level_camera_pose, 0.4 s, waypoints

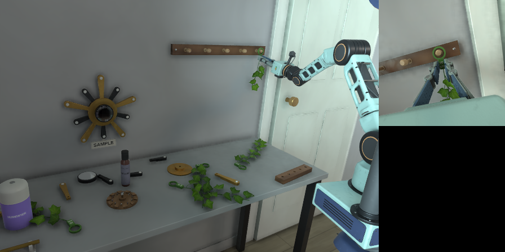R 411 134 1603, -49 -21 84, 86 0 50, 16. Base. Camera 635, 2 32 95, 100 -5 0
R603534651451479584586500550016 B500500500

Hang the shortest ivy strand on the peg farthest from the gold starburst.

R600535655451479585586500550013
